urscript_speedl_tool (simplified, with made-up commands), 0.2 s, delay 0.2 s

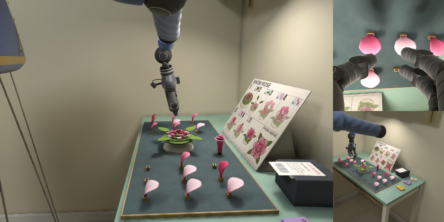R 35 247 1075, 18 97 17, -7 -16 99, 36, tips 0 -30 177, 15 28 178, -15 29 178. Base. Camera 1174, 0 23 97, 100 2 0

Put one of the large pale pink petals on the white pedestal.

speedl(in_tool([0.018, 0.052, 0.085, 0.09, -0.12, 0.84]), a=5)
rq_move(194)
set_thumb([0.000, 0.000, 0.000])
set_index([0.000, 0.000, 0.000])
set_middle([0.000, 0.000, 0.000])
set_base([0.000, 0.000, 0.00])
